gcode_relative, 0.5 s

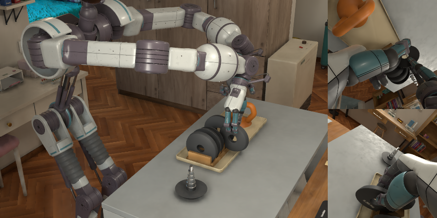R 742 103 131, 0 0 -100, -2 -100 0, 10, tips 21 44 153, 33 74 154, 10 74 155. L 630 240 228, 1 -100 0, 1 0 100, 0, tips 123 -79 91, 29 -60 150, 7 -61 148. Base. Camera 1369 -1358 1004, -49 75 -45, 84 54 -3

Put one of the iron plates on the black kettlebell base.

T1 G91 G1 X-29.4 Y1.2 Z26.7 A0.0 B-0.1 C0.5 S0.0
T2 G91 G1 X0.0 Y0.0 Z0.0 A0.0 B0.0 C0.0 S0.5
